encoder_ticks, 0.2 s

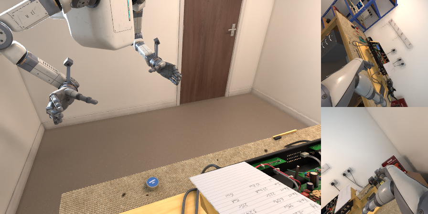R joints -53 57 -34 111 98 103 37, 193 -383 257, 99 -10 -10, -7 -97 22, 96, tips 15 -12 123, 21 106 124, 4 106 125, -13 107 122, -28 104 102. L joints -28 24 -31 114 -12 7 113, 311 -29 259, 25 -97 1, -96 -24 15, 96, tips 15 12 123, 21 -106 124, 4 -106 125, -13 -107 122, -28 -104 102. Torso joints 808. Camera 632 -696 533, -39 76 -51, 89 45 -1
1441,2696,1658,3312,3165,3224,2472,96,15,-12,123,21,106,124,4,106,125,-13,107,122,-28,104,102,1734,2317,1699,3349,1916,2127,3329,96,15,12,123,21,-106,124,4,-106,125,-13,-107,122,-28,-104,102,808

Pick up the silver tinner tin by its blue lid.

1441,2696,1658,3312,3165,3224,2472,96,15,-12,123,21,106,124,4,104,125,-13,107,122,-28,104,102,1734,2317,1699,3349,1916,2127,3329,96,15,12,123,21,-106,124,4,-106,125,-13,-107,122,-28,-104,102,808
